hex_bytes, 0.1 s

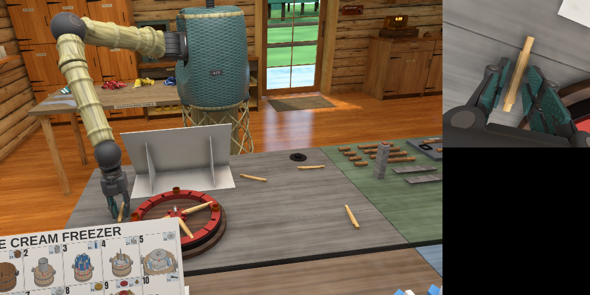R -401 677 936, 0 100 0, 99 0 15, 30. Base. Camera 696, -2 43 90, 100 5 0

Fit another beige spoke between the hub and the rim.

8038027F9800800800E8A800800800
